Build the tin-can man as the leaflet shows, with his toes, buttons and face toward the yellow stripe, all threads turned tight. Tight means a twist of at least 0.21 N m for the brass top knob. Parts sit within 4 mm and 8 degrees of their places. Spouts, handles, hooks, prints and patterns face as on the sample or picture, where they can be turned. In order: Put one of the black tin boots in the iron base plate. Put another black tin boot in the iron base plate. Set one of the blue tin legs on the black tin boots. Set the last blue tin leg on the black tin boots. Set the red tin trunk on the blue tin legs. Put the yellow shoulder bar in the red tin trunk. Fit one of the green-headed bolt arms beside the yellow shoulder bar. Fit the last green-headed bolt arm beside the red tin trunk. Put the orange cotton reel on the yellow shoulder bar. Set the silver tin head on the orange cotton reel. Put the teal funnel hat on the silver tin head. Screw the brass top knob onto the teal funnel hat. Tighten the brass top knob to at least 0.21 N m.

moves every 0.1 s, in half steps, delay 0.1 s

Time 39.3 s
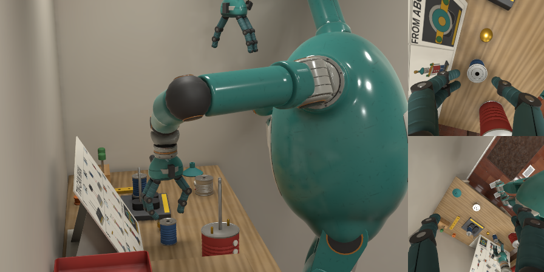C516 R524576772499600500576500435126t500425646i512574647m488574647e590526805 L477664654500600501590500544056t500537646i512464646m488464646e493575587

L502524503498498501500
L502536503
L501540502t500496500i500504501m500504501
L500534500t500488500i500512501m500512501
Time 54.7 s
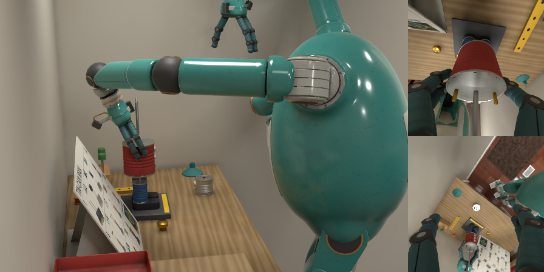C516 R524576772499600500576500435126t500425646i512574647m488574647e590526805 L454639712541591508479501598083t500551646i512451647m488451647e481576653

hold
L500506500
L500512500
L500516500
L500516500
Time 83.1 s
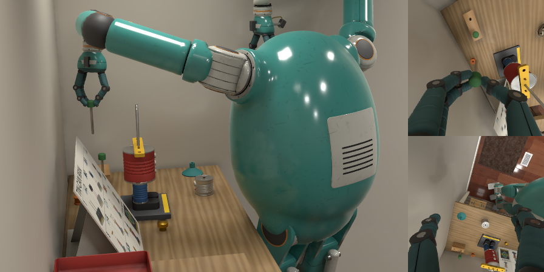C516 R549591790500600500548500412126t500425646i512574647m488574647e622521792 L418609739496598483598501479012t500516645i512485646m488486647e435550673

L557462396501454497500e511476393
L574468403499456498500
L588474413499456498500
L591480423499460498500
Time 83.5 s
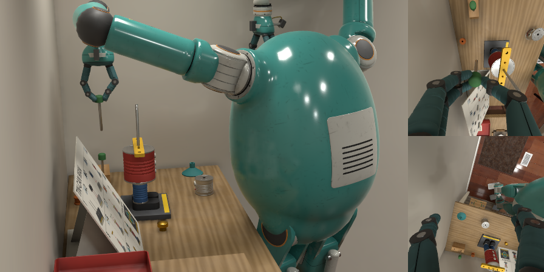C516 R549591790500600500548500412126t500425646i512574647m488574647e622521792 L429602720501599483600500508012t500515645i512485646m488486647e438546655

L587484433499464498500
L575492446498468497500
L559502459498472497500
L540520473499476498500
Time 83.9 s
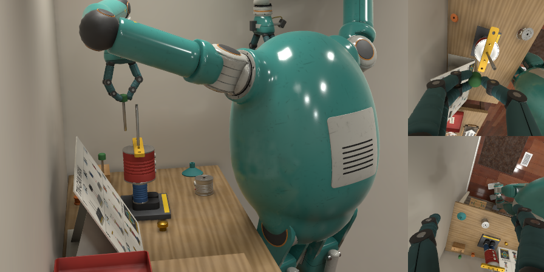C516 R549591790500600500548500412126t500425646i512574647m488574647e622521792 L449599704506599484593500537012t500515645i512485646m488486647e443547637

L525536483501480497500
L510538490501486497500
L505530497500490500500
L502518499
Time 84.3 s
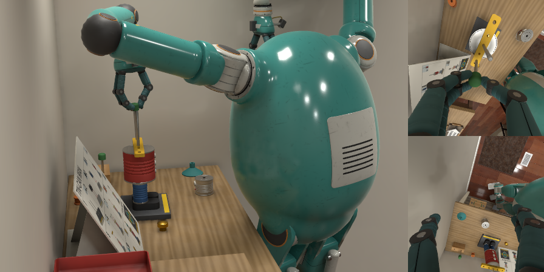C516 R549591790500600500548500412126t500425646i512574647m488574647e622521792 L454606700509598485587500550012t500515645i512485646m488486647e444549634

L500506500500498500500
hold
hold
hold
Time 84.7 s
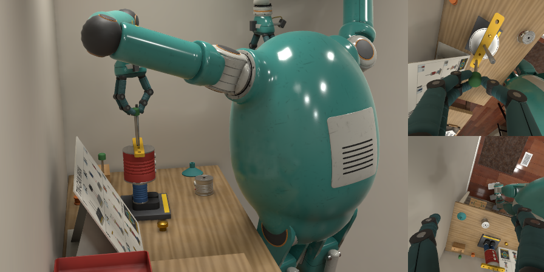C516 R549591790500600500548500412126t500425646i512574647m488574647e622521792 L454607700509598485586500551012t500515645i512485646m488486647e444549634

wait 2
L504502492499500503500
L509506484
L510510479501500504500
L510512479501500504500
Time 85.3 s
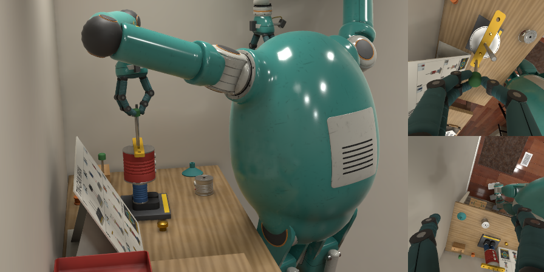C516 R549591790500600500548500412126t500425646i512574647m488574647e622521792 L455608698508599485586501551012t500515645i512485646m488486647e445549632

L508514487
L502514496
L500514500
L500512500
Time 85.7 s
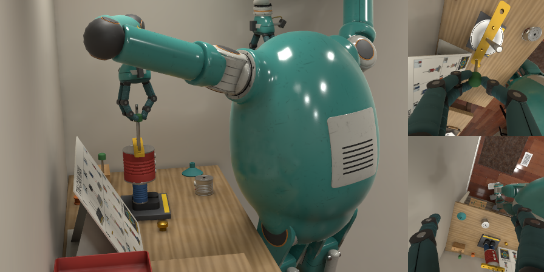C516 R549591790500600500548500412126t500425646i512574647m488574647e622521792 L456611695506599485586503551012t500515645i512485646m488486647e446550630

L500508500
hold
hold
hold
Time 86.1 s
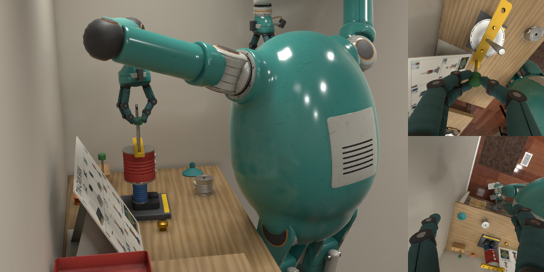C516 R549591790500600500548500412126t500425646i512574647m488574647e622521792 L456613695506599485586503551012t500515645i512485646m488486647e446550630

L500510500
L500522500
L500536500
L500546500t500478489i500518492
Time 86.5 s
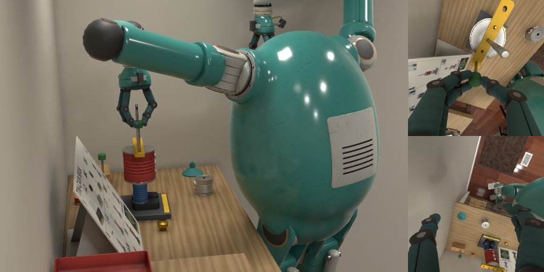C516 R549591790500600500548500412126t500425646i512574647m488574647e622521792 L456616696506599485586503551012t500515645i512485646m488486647e445551630

L500552500
L499552498
L499544498
L500534500
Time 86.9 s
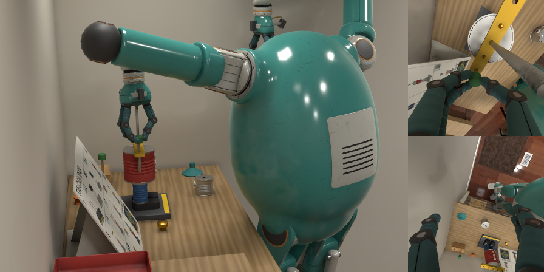C516 R549591790500600500548500412126t500425646i512574647m488574647e622521792 L456628695506599485586502551012t500515645i512485646m488486647e444553632

L500526500
L500518500
L500508500
L500502500
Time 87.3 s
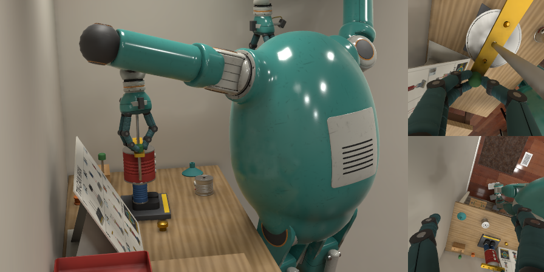C516 R549591790500600500548500412126t500425646i512574647m488574647e622521792 L456632695506599485586502551012t500515645i512485646m488486647e443554633

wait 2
Lt500488495i500509496m500510496
Lt500499500i500501500m500501500
Lt500502500i500499500m500499500
Lt500503500i500497500m500497500
Lt500503500i500496500m500496500
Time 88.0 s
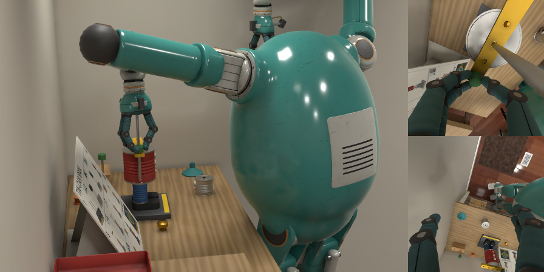C516 R549591790500600500548500412126t500425646i512574647m488574647e622521792 L456632695506599485586502551016t500518646i512484646m488485647e443554633

Lt500506500i500493500m500491500
Lm500493500
hold
hold
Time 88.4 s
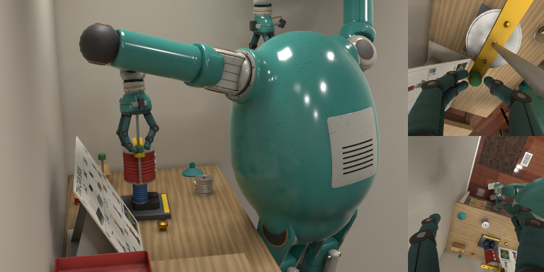C516 R549591790500600500548500412126t500425646i512574647m488574647e622521792 L456632695506599485586502551030t500524645i512477646m488477647e443554633

hold
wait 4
L500488500
L500472500
L500450500
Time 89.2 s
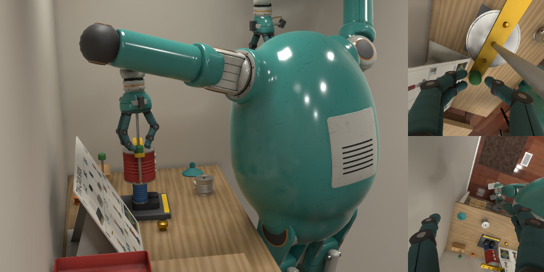C516 R549591790500600500548500412126t500425646i512574647m488574647e622521792 L456629695506599485586502551030t500524645i512477646m488477647e443553632

L500430500
L500416500
L497414502
L488426508497502499500
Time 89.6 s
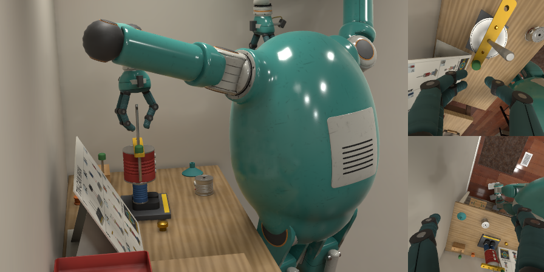C516 R549591790500600500548500412126t500425646i512574647m488574647e622521792 L456612695506599486586503551030t500524645i512477646m488477647e446551629

L479442515497504499500t500503500i500497500m500497500e499484516
L466466521499504498500
L453484527498506497500
L442506535495508496500
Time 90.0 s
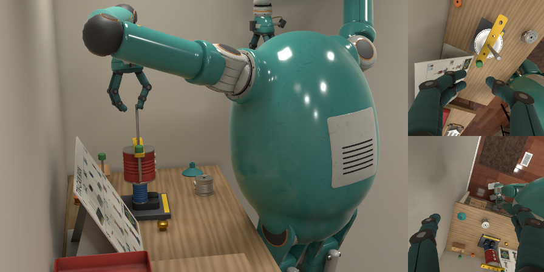C516 R549591790500600500548500412126t500425646i512574647m488574647e622521792 L450604699506599484587502549035t500527645i512474647m488474647e445548632

L428522544496510498500
L416534555496510498500
L412542563495512496500
L419550573493514497500e473510596
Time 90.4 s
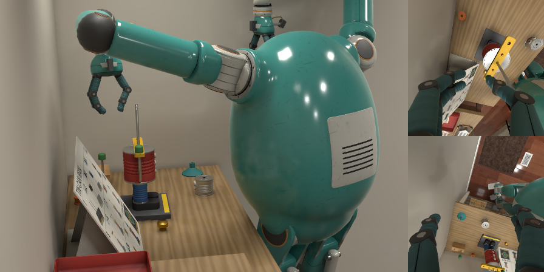C516 R549591790500600500548500412126t500425646i512574647m488574647e622521792 L434609709508598480591501542036t500527645i512474647m488474647e440548644

L430556582494514499500e477514605
L446562591494514499500e483524613
L463568595494514499500e488536617
L481566600496514501500e498538618
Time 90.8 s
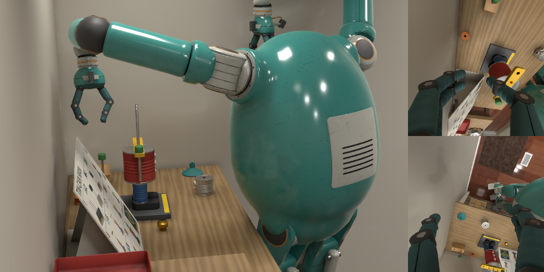C516 R549591790500600500548500412126t500425646i512574647m488574647e622521792 L421622727509596474595500533036t500527645i512474647m488474647e434552667

L494570601496514501500e509546620
L501568601496514501500e522550621
L503564597496512501500e533554618
L504560584494510499500e536556606
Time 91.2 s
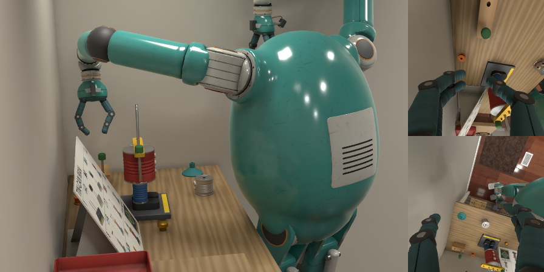C516 R549591790500600500548500412126t500425646i512574647m488574647e622521791 L419636748507595470597500523036t500527645i512474647m488474647e436562693

L504550570496510501500e539552589
L501532548498508501500
L501518530
L502510513
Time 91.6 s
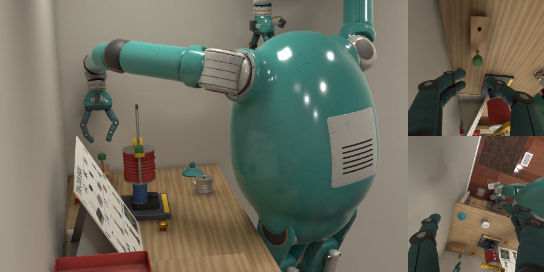C516 R549591790500600500548500413126t500425646i512574647m488574647e622521792 L419645762506594466599500517036t500527645i512474647m488474647e444573713

hold
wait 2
L500500500
hold
hold
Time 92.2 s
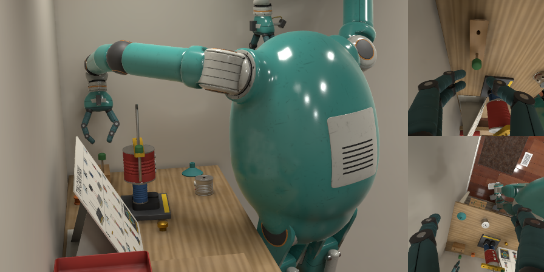C516 R549591790500600500548500412126t500425646i512574647m488574647e622521792 L420646763506594467599500517036t500527645i512474647m488474647e446574715

L500510500
L502520499
L502532499498500501500
L502540499
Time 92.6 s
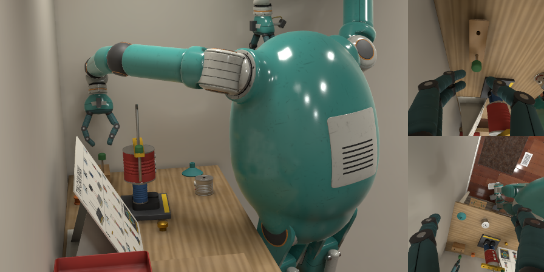C516 R549591790500600500548500412126t500425646i512574647m488574647e622521792 L420649762506594467599500517036t500527645i512474647m488474647e446576715

L502542499
L499536498t500496500i500504500m500505500
L500524500t500495500i500505500m500506500
L500518500t500495500
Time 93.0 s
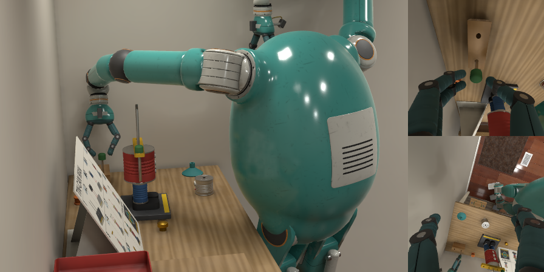C516 R549591790500600500548500412126t500425646i512574647m488574647e622521792 L420658762506594466599500517031t500525645i512476647m488477647e447581717

L500510500t500495500i500505500m500506500
Lt500495500i500505500m500506500
Lt500495500i500505500m500506500
Lt500495500i500505500m500506500
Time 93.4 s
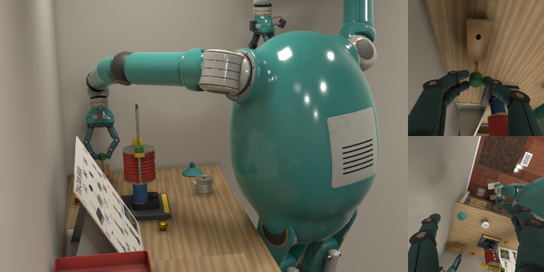C516 R549591790500600500548500412126t500425646i512574647m488574647e622521792 L420659762505594466599500517019t500519645i512482647m488483647e447582717

Lt500495500i500505500m500506500
Lt500499500i500501500m500502499
L500498500t500490496i500507497m500508496
L500488500t500481491i500513494m500514493
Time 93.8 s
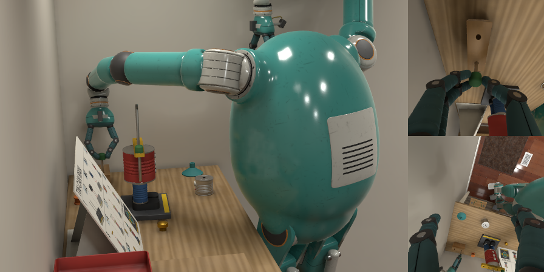C516 R549591790500600500548500412126t500425646i512574647m488574647e622521792 L420659762505594466599500517016t500518646i512484647m488485647e447582717

L500472500t500475487i500518492m500519491
L500452500m500518492
L502436499i500518493
L504430495
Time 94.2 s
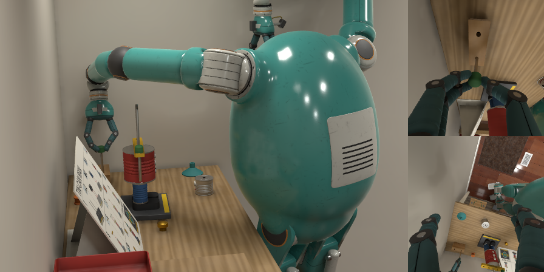C516 R549591790500600500548500412126t500425646i512574647m488574647e622521792 L420651762505594466599501517013t500515645i512484646m488487646e446578716

L508428490499498498500t500478489
L513426484499496498500
L520422476499494498500
L531416464500490500500
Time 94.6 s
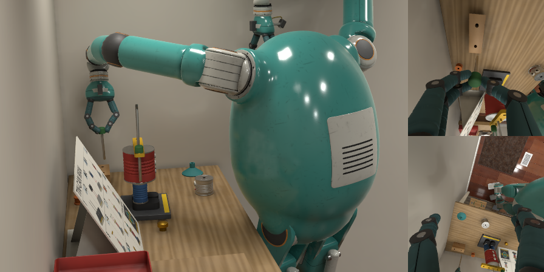C516 R549591790500600500548500412126t500425646i512574647m488574647e622521792 L423633759507594466598500519013t500515645i512484646m488487646e442565708

L542408452500486500500e480430431
L554408437499484498500e481430419
L561418427499482498500e485440411
L567440420499482498500e488456409
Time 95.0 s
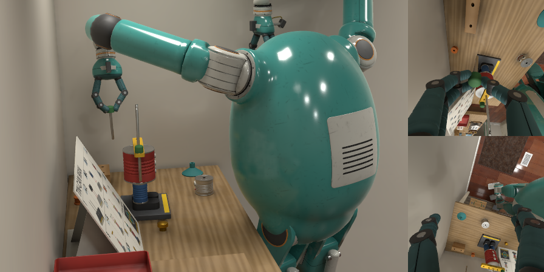C516 R549591790500600500548500412126t500425646i512574647m488574647e622521792 L432616748509594467596501529013t500515645i512484646m488487646e439554696

L568456419501482497500e491466409
L565478424498484497500e493480420
L555492436499488498500e496490437
L540498456499492498500e499494452
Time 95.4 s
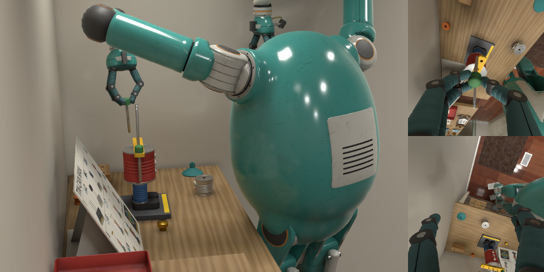C516 R549591790500600500548500412126t500425646i512574647m488574647e622521792 L448608730513594469591501541013t500515645i512484646m488487646e437546674

L526502470499494498500e499498474
L513500487
hold
Li500519492
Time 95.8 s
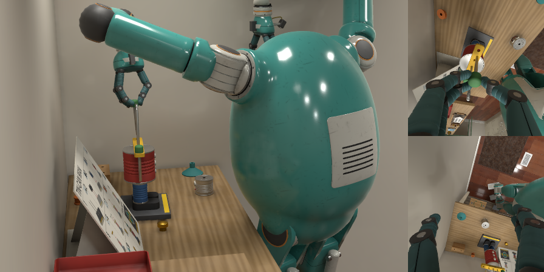C516 R549591790500600500548500412126t500425646i512574647m488574647e622521792 L451608726514594469590501543013t500515645i512484646m488487646e437546670

hold
hold
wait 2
L503508505503500505500
L508516509508500512500
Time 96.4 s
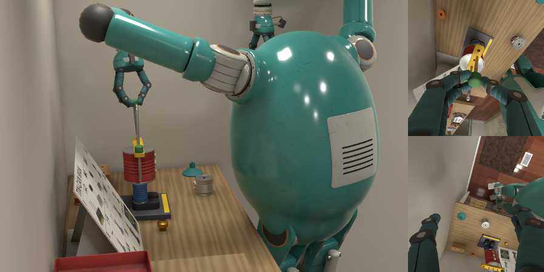C516 R549591790500600500548500412126t500425646i512574647m488574647e622521792 L451609726513594470590501543013t500515645i512484646m488487646e437545670

L508518509507500510500
L503518505503500505500
L501518502
L500516500
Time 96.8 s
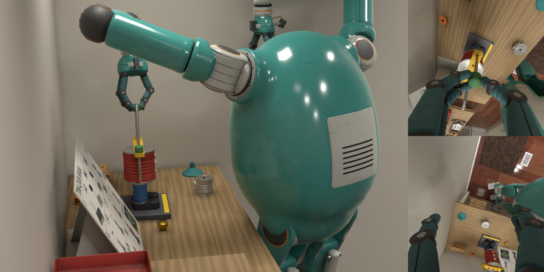C516 R549591790500600500548500412126t500425646i512574647m488574647e622521792 L452612728508596472590504543013t500515645i512484646m488487646e437546670

L500510500
hold
hold
L500510500
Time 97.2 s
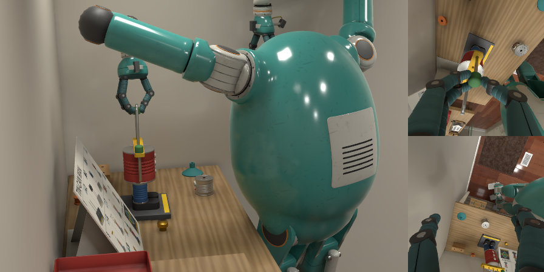C516 R549591790500600500548500412126t500425646i512574647m488574647e622521792 L452614728508596473590504543013t500515645i512484646m488487646e436547670

L500522500
L500534500
L501544502
L503550501
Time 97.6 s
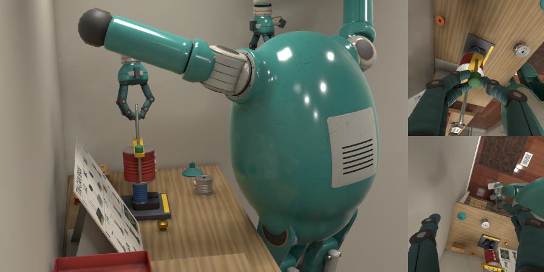C516 R549591790500600500548500412126t500425646i512574647m488574647e622521792 L452621728509596472590504543013t500515645i512484646m488487646e435550671

L502550499
L500544500e497510507
L500538500
L500528500
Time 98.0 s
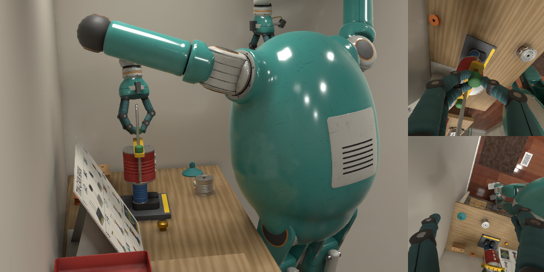C516 R549591790500600500548500412126t500425646i512574647m488574647e622521792 L453630728509596473590504543013t500515645i512484646m488487646e435552673

L500520500
L500508500501500502500
hold
hold
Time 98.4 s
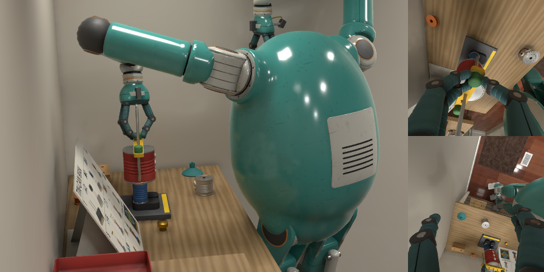C516 R549591790500600500548500412126t500425646i512574647m488574647e622521792 L453633728508596473590505543013t500515645i512484646m488487646e434554674

hold
Lt500488495i500511496m500510497
Lt500499500i500501500m500501500
Lt500501500i500499500m500499500
L500502500t500502500i500497500m500497500
L500502500t500503500i500496500m500496500
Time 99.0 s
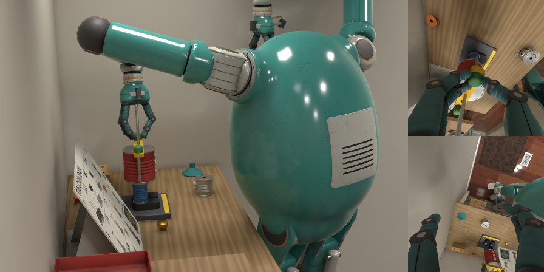C516 R549591790500600500548500412126t500425646i512574647m488574647e622521792 L453633728508596473590505543016t500517645i512483647m488485647e434554674

Lt500506500i500494500m500492500
Lt500507500
Lt500504500i500497500
Lt500502500
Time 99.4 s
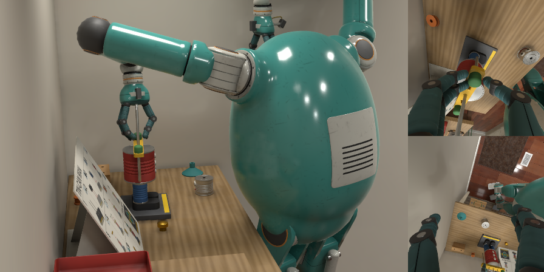C516 R549591790500600500548500412126t500425646i512574647m488574647e622521792 L453633728508596473590505543028t500523645i512477647m488478647e434554674

hold
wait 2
L500488500
L500474500
L498460501
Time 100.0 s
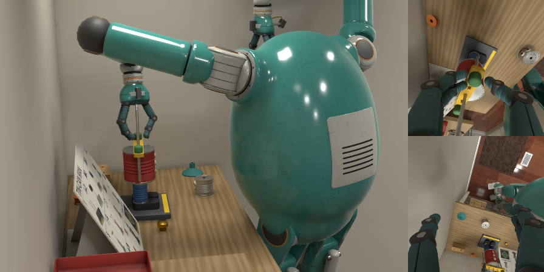C516 R549591790500600500548500412126t500425646i512574647m488574647e622521792 L453632728508596473590505543030t500524645i512477647m488477647e434553673

L496456501500504500500t500505500i500496500m500495500
L487468499499512498500t500508500i500492500m500492500
L476486500499520498500m500492500
L460504501498532497500
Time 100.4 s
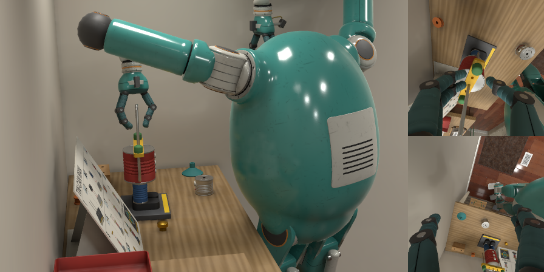C516 R549591790500600500548500412126t500425646i512574647m488574647e622521792 L451624728507596472592504539037t500528645i512474647m488474647e435551672

L445520501498544497500
L432532500496556498500e497514509
L427538499496564498500e496516512
L430548500496568498500e495522511
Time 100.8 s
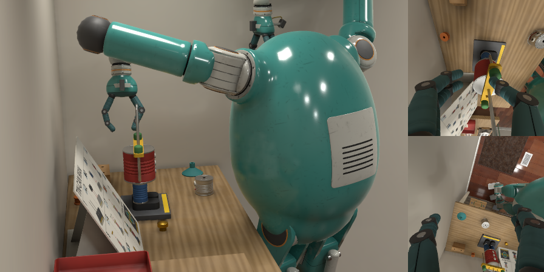C516 R549591790500600500548500412126t500425646i512574647m488574647e622521792 L438629728499595469600502503046t500532645i512469647m488468647e434554674

L434560499496570501500
L441566499497572502500
L448574499495572503500
L454578500496572505500
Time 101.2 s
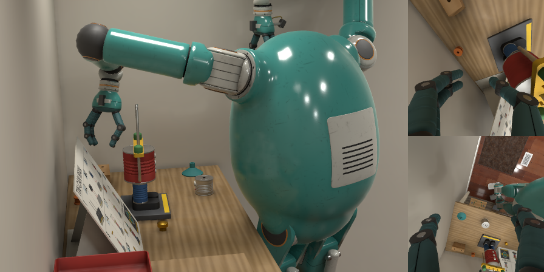C516 R549591790500600500548500412126t500425646i512574647m488574647e622521792 L425640727486594470591500458046t500532645i512469647m488468647e433559675

L454580500498572504500
L454578497498570504500
L456576496498568504500e495526493
L462566497498558504500
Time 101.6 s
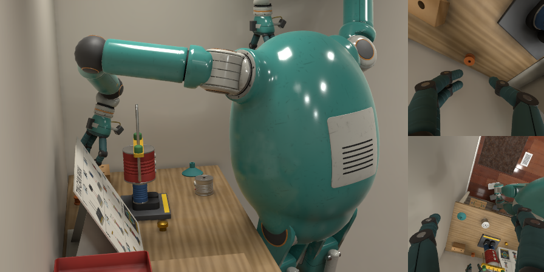C516 R549591790500600500548500412126t500425646i512574647m488574647e622521792 L415657728470593479557501418046t500532645i512469647m488468647e432567674

L470554499498548504500
L477538499499534503500
L486524500498522501500
L494510499
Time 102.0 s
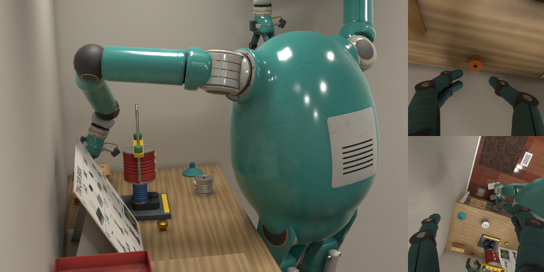C516 R549591790500600500548500412126t500425646i512574647m488574647e622521792 L407670727462592491522500402046t500532645i512469647m488468647e431571673

L500504500500502500500
L500500500
hold
hold
L503512501
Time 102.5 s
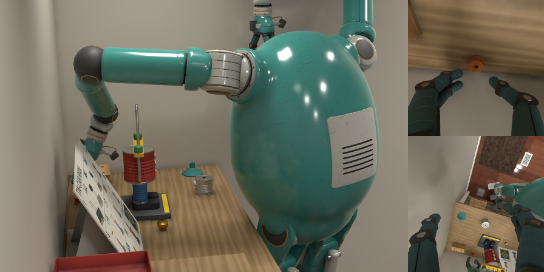C516 R549591790500600500548500412126t500425646i512574647m488574647e622521792 L407671727462592492520499402046t500532645i512469647m488468647e431572673

L503526501502500499500
L503538501
L501542502t500496500i500504500m500504500
L501536502t500489500i500512500m500512500
